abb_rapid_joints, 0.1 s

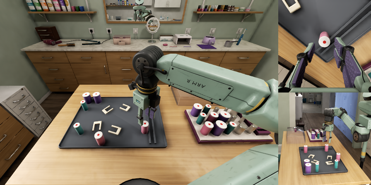R joints 77 111 -61 130 -56 97 14, 531 -22 109, 0 0 -100, 72 -69 0, 44. Torso joints 593. Base. Camera 242 1 474, 78 1 -63, 1 -100 0
MoveAbsJ [77.2,110.5,-61.3,130.4,-56.1,96.6,14.0], vmax, fine, tool0;
g_MoveTo 44.3;
Set_torso [593.3];
Set_base [0.0,0.0,0.0];

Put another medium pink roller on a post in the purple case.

MoveAbsJ [77.3,109.0,-64.5,132.9,-59.0,94.4,14.7], vmax, fine, tool0;
Set_base [-0.1,0.1,0.0];
